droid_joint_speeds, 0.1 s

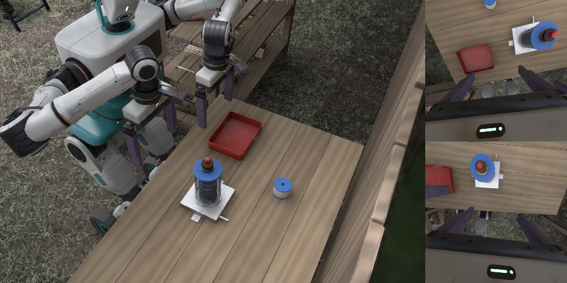R joints 122 50 -88 102 -63 111 -123, 395 -243 1040, 0 -1 -100, 0 -100 1, 128. L joints 120 5 -93 74 119 -98 70, 440 -21 1011, 0 0 -100, 0 -100 0, 128. Torso joints 241. Base. Camera 901 -736 1819, -37 56 -74, 83 55 0

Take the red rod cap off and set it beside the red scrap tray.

[-0.01, 0.02, 0.00, 0.00, -0.01, 0.00, -0.02, 0.00, 0.00, -0.02, 0.00, -0.03, 0.00, -0.01, -0.01, 0.00, 0.000, 0.120, -0.001, -0.52]
